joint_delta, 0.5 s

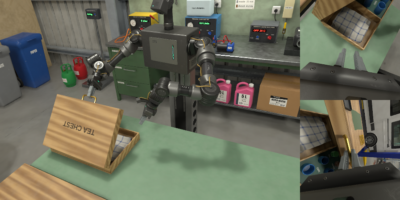R joints 41 34 -16 121 -82 -50 19, 612 -243 356, 82 27 -51, 51 6 86, 10. L joints 67 32 -69 107 -70 -20 91, 541 91 235, 26 -47 -85, -88 -48 0, 26. Torso joints 884. Base. Camera 1428 886 1102, -66 -53 -52, -58 81 -9

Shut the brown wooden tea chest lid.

R378636383596657497520490 L502498500499498500502500 T499 B500500500
